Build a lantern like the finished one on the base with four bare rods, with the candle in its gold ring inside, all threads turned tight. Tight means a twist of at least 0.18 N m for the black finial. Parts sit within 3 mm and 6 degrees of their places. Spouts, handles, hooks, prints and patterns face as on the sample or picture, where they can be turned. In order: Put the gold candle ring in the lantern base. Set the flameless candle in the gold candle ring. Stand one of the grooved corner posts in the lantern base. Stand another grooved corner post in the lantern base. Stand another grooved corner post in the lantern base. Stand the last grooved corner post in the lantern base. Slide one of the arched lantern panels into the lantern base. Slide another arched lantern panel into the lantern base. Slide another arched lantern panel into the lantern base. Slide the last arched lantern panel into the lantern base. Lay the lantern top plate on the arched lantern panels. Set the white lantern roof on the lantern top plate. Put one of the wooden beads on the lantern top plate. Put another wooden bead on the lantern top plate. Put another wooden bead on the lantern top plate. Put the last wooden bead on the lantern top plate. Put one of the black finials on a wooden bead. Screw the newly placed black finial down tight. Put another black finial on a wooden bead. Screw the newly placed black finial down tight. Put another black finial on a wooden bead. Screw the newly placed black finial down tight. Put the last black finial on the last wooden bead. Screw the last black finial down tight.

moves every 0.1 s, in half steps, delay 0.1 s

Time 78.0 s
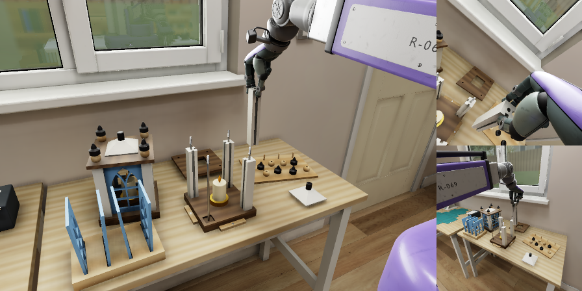C526 R521549433502600500450501587020t515528622i524563623m506563622r492529569l484530561e548502389

R436464424498434500500
R432464420498434502500
R428464416496434502500
R426462414496436502500
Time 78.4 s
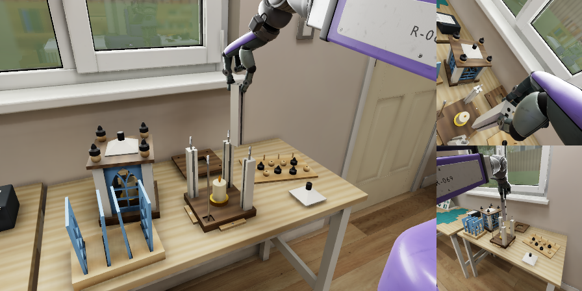C526 R507542417502600501417501556020t515528622i524563623m506563622r492529569l484530561e544496383

R428468414498442500500
R432476420498450500500
R452496442496466500500
R472512466496482502500
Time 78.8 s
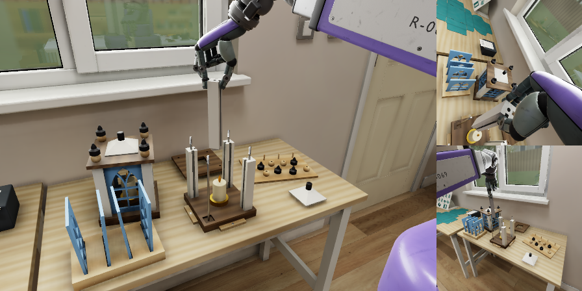C526 R494538402503600502403502526020t515528622i524563623m506563622r492529569l484530561e536492378

R490514488498492502500
hold
hold
hold
